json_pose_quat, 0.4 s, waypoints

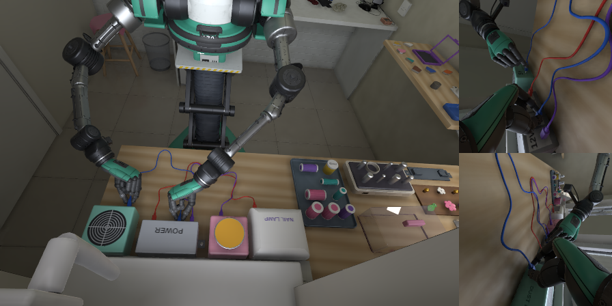R 627 -214 39, 67 4 -74, -7 100 0, 0, tips 15 36 124, 16 57 125, 7 45 63, -11 43 56, -22 41 51. L 675 -51 38, 65 -5 -76, 7 100 0, 0, tips 16 -38 124, 16 -59 125, 7 -45 63, -11 -43 56, -22 -42 51. Base. Camera 934 36 730, -59 7 -80, 0 100 9
{"right": {"position": [0.627, -0.214, 0.039], "rotation": [0.358, -0.031, 0.933, 0.011], "gripper": 0.000, "thumb": [0.015, 0.036, 0.124], "index": [0.016, 0.057, 0.125], "middle": [0.007, 0.045, 0.063], "ring": [-0.011, 0.043, 0.056], "little": [-0.022, 0.041, 0.051]}, "left": {"position": [0.675, -0.051, 0.038], "rotation": [0.349, 0.030, 0.937, -0.013], "gripper": 0.000, "thumb": [0.016, -0.038, 0.124], "index": [0.016, -0.059, 0.125], "middle": [0.007, -0.045, 0.063], "ring": [-0.011, -0.043, 0.056], "little": [-0.022, -0.042, 0.051]}, "base": [0.000, 0.000, 0.000]}

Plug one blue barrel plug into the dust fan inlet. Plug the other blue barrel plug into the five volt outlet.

{"right": {"position": [0.632, -0.214, 0.040], "rotation": [0.359, -0.031, 0.933, 0.011], "thumb": [0.018, 0.058, 0.116], "index": [0.020, 0.036, 0.116]}, "left": {"position": [0.673, -0.052, 0.038], "gripper": 0.001, "thumb": [0.018, -0.067, 0.110], "index": [0.022, -0.027, 0.108]}}
